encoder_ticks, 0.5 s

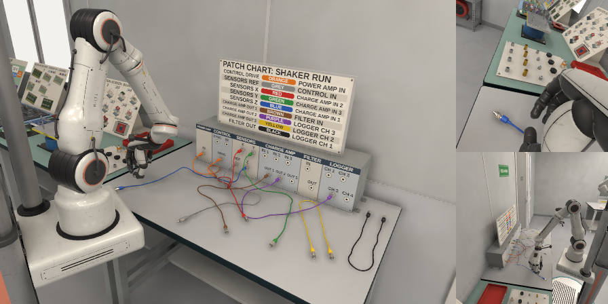R joints -25 12 136 -102 -54 81, 302 297 56, -24 3 -97, -2 100 4, 7, tips 24 46 154, 25 87 157, 9 62 105, -14 57 94, -30 55 84. Torso joints 501. Base. Camera -87 -875 705, 54 74 -41, 82 -58 3
1758,2187,3598,890,1430,2970,7,24,46,154,25,87,157,9,62,105,-14,57,94,-30,55,84,501,0,0,2048

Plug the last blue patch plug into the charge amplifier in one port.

1743,2229,3590,873,1398,2940,7,24,46,155,25,87,157,9,62,105,-14,57,94,-30,55,84,502,0,0,2048
